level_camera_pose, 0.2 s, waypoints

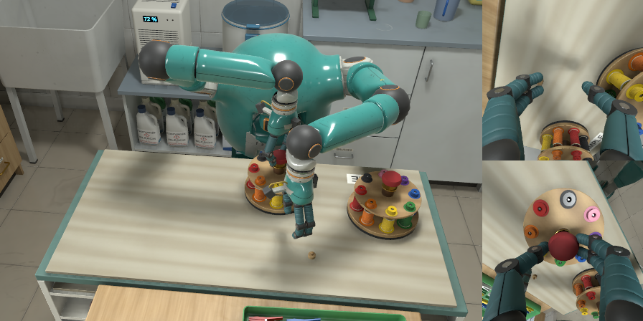R 106 783 924, 0 100 0, 65 0 76, 38, tips 0 -28 145, 12 27 146, -12 28 146. L 132 831 746, 0 100 0, -30 0 96, 60, tips 0 39 145, 12 -38 146, -12 -38 146. Base. Camera 920, 1 65 76, 100 -1 0
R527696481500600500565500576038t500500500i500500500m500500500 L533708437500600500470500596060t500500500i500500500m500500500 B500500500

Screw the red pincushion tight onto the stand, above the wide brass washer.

R527696481499600500562500579000t500525492i500481495m500481495
